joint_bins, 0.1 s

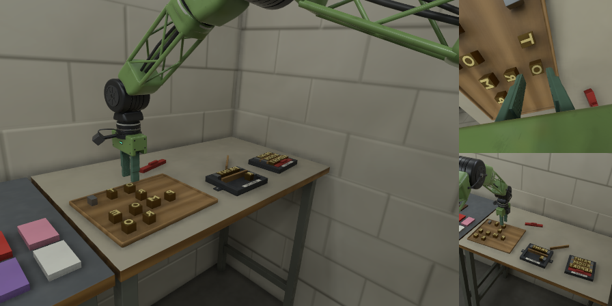R joints -8 67 64 -1 49 -82, 1083 138 49, 0 -1 -100, 100 0 0, 40. Torso joints 816. Base. Camera 370 531 395, 62 -72 -30, -74 -67 8

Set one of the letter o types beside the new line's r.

128 128 128 128 128 128 97 128 128 128 128
